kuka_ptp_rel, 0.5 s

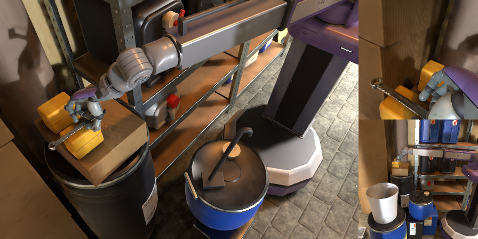R joints 16 90 328 -27 -51 82, 960 -308 1018, 48 10 -87, 21 -98 0, 12, tips 17 26 105, 18 69 105, 7 36 87, -9 31 78, -18 32 70. Torso joints 690. Camera 1140 161 1594, -49 -39 -78, -64 77 2

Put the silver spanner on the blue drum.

GRIP(3.2)
SET_thumb({thumb_x 0.8, thumb_y 5.3, thumb_z 0.6})
SET_index({index_x 0.4, index_y -6.9, index_z -0.6})
